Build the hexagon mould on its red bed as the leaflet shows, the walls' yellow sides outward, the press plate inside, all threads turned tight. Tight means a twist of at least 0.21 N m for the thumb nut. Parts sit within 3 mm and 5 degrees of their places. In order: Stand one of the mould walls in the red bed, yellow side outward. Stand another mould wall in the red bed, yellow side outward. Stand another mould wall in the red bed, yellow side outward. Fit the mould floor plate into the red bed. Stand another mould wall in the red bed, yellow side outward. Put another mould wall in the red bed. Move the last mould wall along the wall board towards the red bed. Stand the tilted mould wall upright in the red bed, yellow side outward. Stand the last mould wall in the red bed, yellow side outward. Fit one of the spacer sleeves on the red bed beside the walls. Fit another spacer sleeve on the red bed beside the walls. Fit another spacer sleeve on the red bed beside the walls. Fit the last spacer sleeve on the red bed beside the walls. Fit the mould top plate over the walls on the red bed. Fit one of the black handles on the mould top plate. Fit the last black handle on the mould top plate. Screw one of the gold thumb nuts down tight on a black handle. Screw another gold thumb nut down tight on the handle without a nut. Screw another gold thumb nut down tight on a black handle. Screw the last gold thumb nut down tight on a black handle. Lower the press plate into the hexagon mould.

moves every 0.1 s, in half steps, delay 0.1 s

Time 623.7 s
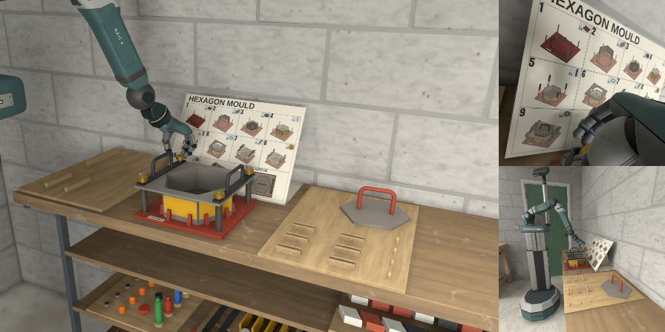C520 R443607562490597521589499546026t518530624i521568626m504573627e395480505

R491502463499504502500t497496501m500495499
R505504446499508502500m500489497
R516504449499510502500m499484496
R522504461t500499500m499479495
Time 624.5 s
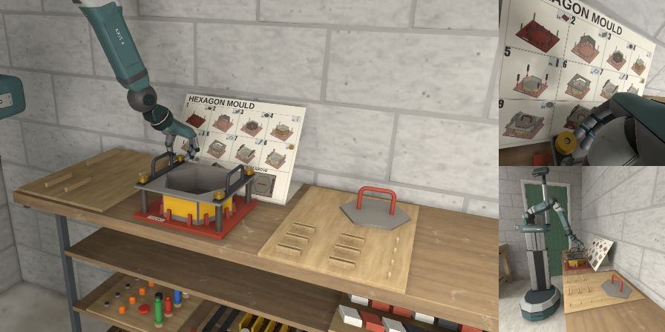C520 R451608556491597522592500540023t516525625i520565624m504561623e399481501

R511500528500498500500i501502501m500507503
R493498542500494500500t501505499i500504501
R482500544500492500500t505508499
R477502533501494498500t510512499m500501500
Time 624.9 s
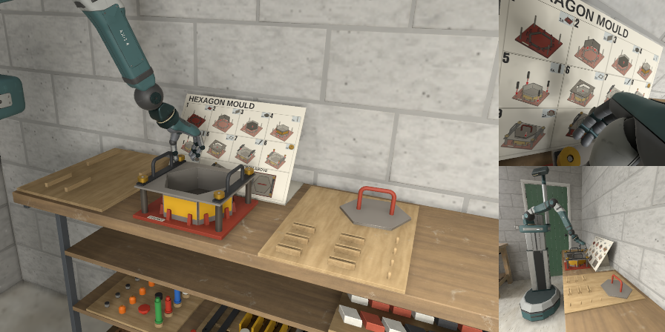C520 R450608562489597521590501543038t509515625i521567625m504568625e397483504

R469500511501494498500t509515499
R456498489t505511498
R455498476t500501500
R471500473t498497501
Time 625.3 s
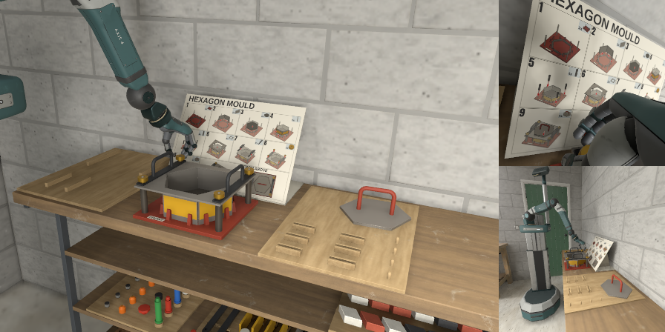C520 R443607562490597521589499546026t518530623i521568625m504573627e395480505

R492502461499504502500t497495501m500495499
R505504446499508502500m500489497
R516504449499508502500m499484496
R522504464499508502500m499478495
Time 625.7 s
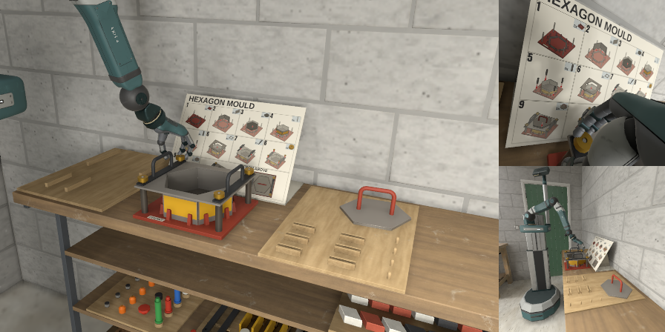C520 R444607557491597522590498543037t515525624i523574626m504580628e396478502

R532508481498506503500m500479494
R545512504498506503500i498492499
R545512514i498494500m500503501
R535508517i499499501m500507503
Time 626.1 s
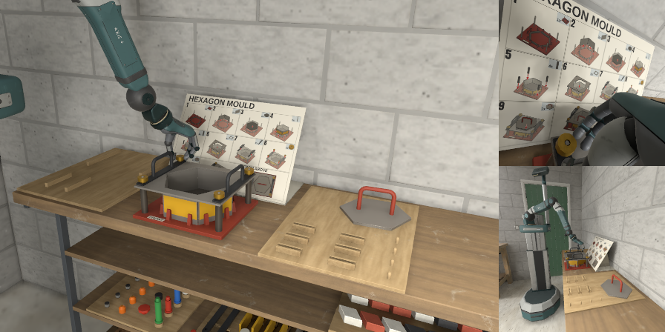C520 R452608556491597522592499540024t515525624i521567625m504561622e399481501

R511498526500496500500i500501501m500507503
R493498542500492500500t502505499i501502500m500504501
R482500544500492500500t505507500
R477500533500494500500t511511500
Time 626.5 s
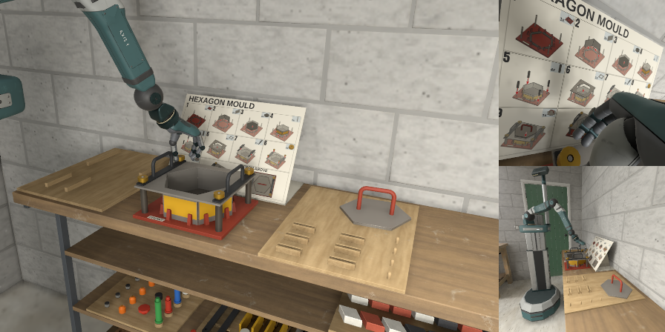C520 R451608562490597521590500543038t509515625i521567625m504568625e397483504

R467498510501496498500t510515499i500501500
R456498489501496498500t505511498
R457498477t500501500
R472500474500500500500t497497500
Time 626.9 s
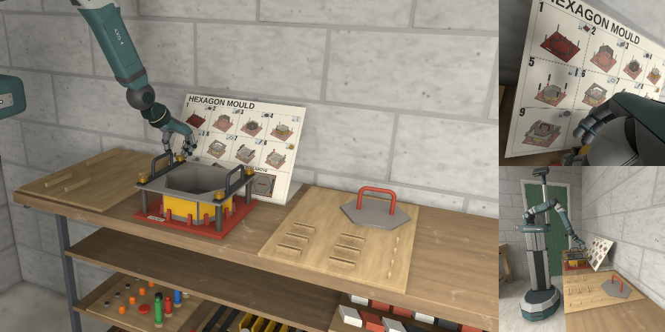C520 R443608562490597521589499546027t518529624i521568625m504573626e395480505

R491502463499504502500t497496501m500495499
R505504446499508502500m500489498
R516504449499510502500m499484496
R521504466498508503500m499478495
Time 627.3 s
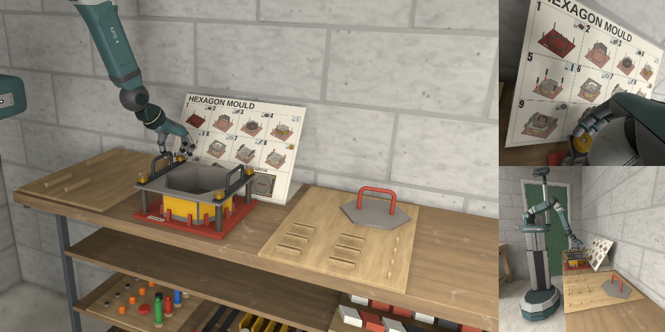C520 R444607556492597523590498543036t515525625i524574626m503579628e396478502

R532510484498506503500i497493499m501481495
R545512504498506503500i497491499m501493498
R540512507i497494499m500503501
Rm500507502
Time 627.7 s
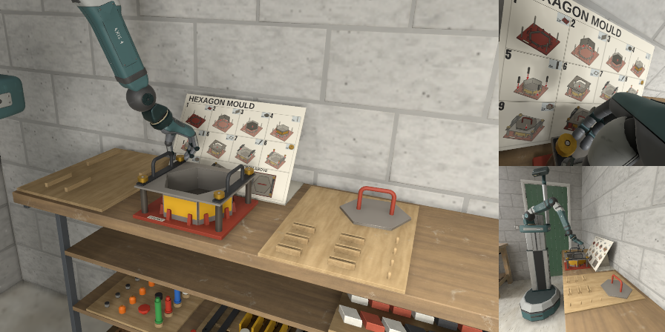C520 R451608556491597522592500540024t515525625i520566625m504562623e399481501

Ri500501500
Ri501503501
hold
hold
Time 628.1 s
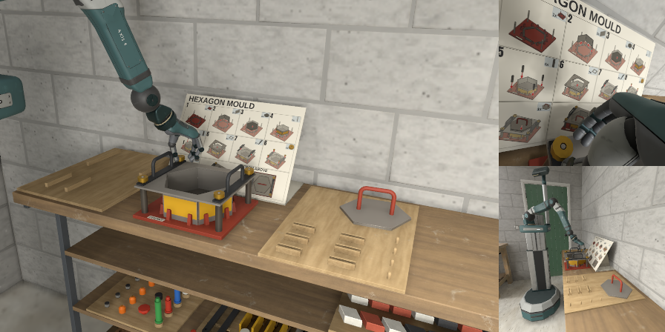C520 R452608556491597522592500540028t515525625i521568626m504568625e399481501

R508500506
R512500517
R505500534500496500500
R491500546500492500500t502505499
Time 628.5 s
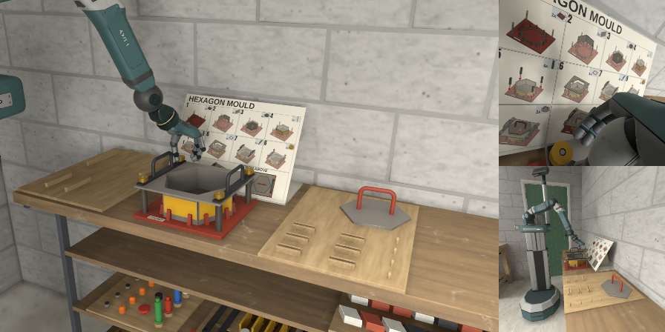C520 R453608558490597521591500541034t509519625i521568626m504568625e399483502

R479500541501492498500t507508499
R473500529501494498500t512513499
R464500508501496498500t511516498
R455500486500496500500t504508499
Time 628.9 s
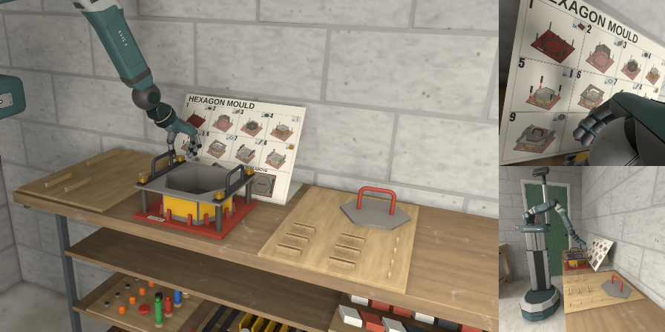C520 R447608564490597521589500545026t517527624i521568626m504568625e396482505

R459498474t499499501
R476500472500500500500t497496501
R493504460499506502500
R508504446499510502500m499489498
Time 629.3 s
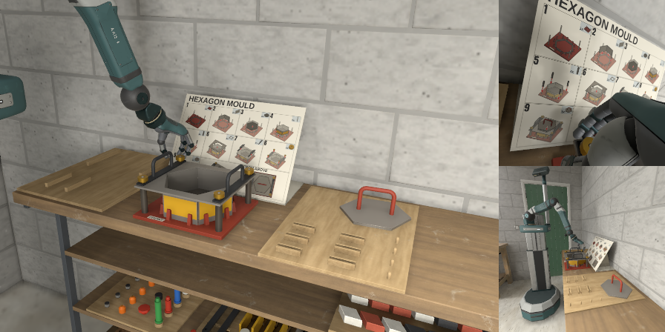C520 R442608560490597522589499545034t516526624i521568626m506581628e395479504

R517504450m498483496
R524506465498508503500i498495499m499478495
R534504485i497487498m501481495
R544502505499506502500i498485497m500494498
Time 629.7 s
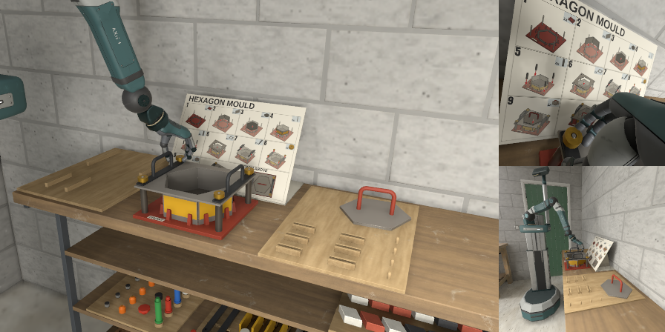C520 R448608554491597522591499541028t516525624i522574626m504563623e398480501

R541502516i499489497m500504501
R530500520500500500500i500498499m500507502
R506498532500496500500t499501500i500503501
R489498544500492500500t501505500m500503501
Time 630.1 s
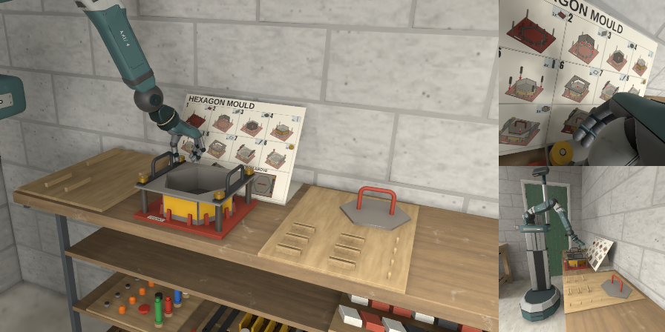C520 R453608558490597521591500541032t510519625i521566624m504567625e399483502

R480500543501492498500t506508499
R475502529501494498500t511512499
R465500506501496498500t510515498
R455498486t504509499
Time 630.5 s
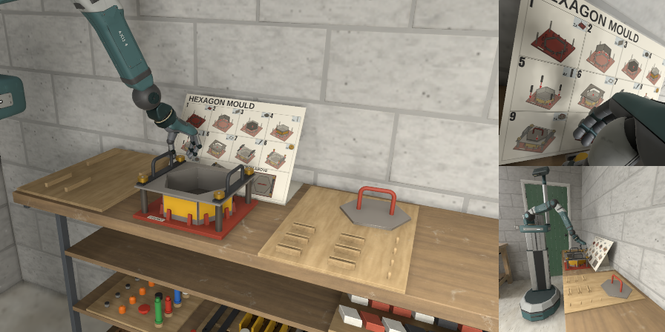C520 R447609564489597521589500545026t516527624i521568625m504568625e396482505

R460498477t500500501
R476500472t498497501
R493504460499504502500m500494498
R508504446499508502500t498498500m500489497
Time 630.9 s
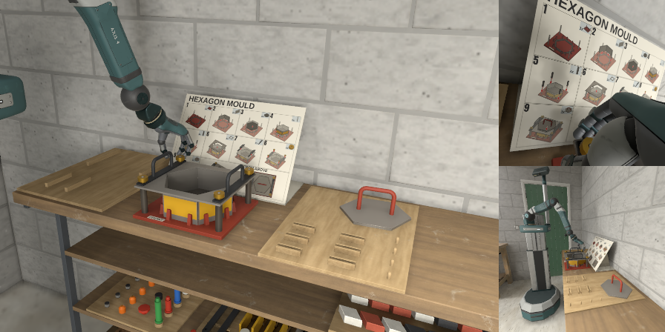C520 R443608560491597522589499545033t516527624i521568625m505581628e395479504

R516504452499510502500m499483496
R524504468498508503500t499499500m499478495
R535510487496506505500i497493499m500481495
R546512505498504503500i498492499m500493498
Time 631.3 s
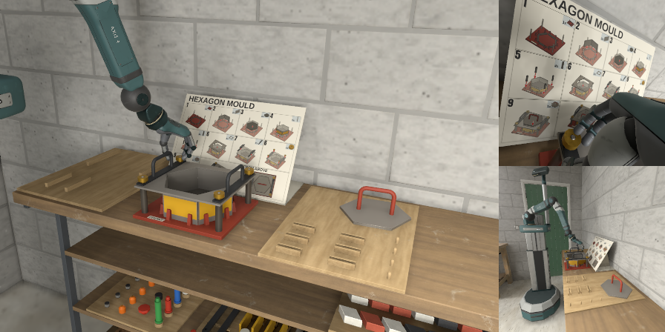C520 R447607555491597523591499541025t515526624i522569625m504563623e397479502

R542512514i498496500m500504502
R530506517i499499500m500507502
R507498530500496500500i500501500m500506502
R492498544500494500500i501502501
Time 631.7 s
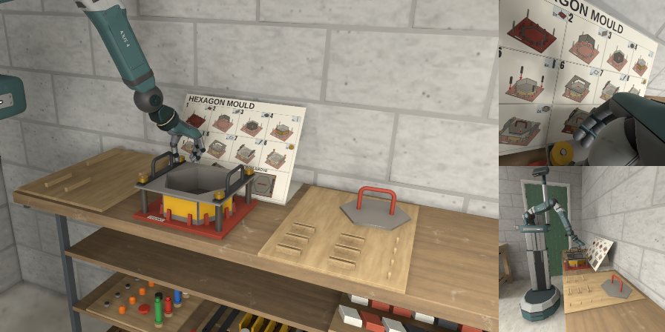C520 R453608558490597521591500541032t510519625i520566625m504567625e399483502

R483500542500492500500t506508500
R475500529501494498500t512512499
R465498506501496498500t510516499
R455498486500496500500
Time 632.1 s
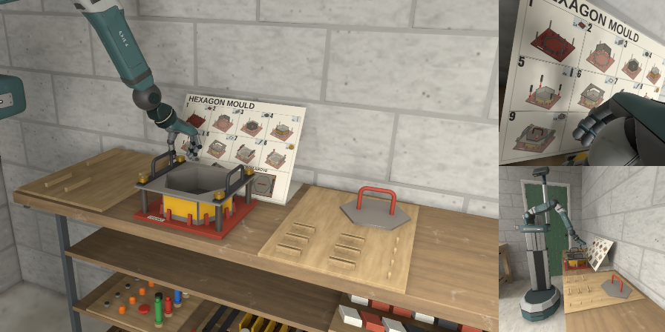C520 R447609564489597521589500545026t517527624i521568626m504568625e396483505

R460498477500498500500t499500500
R473500472t497496500
R493504460500506500500
R508504446499510502500m500489497
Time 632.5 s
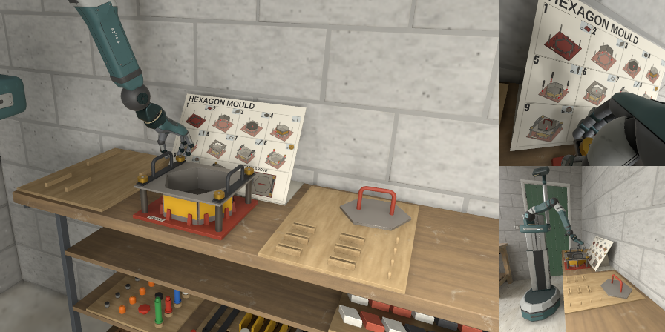C520 R443608560491597522589499545034t516526624i521568626m505581628e395479504

R518504453m499483496
R524504465498508503500i498496499m499479495
R539504479i496492497m500478494
R548504489499508502500i495489497m500482494
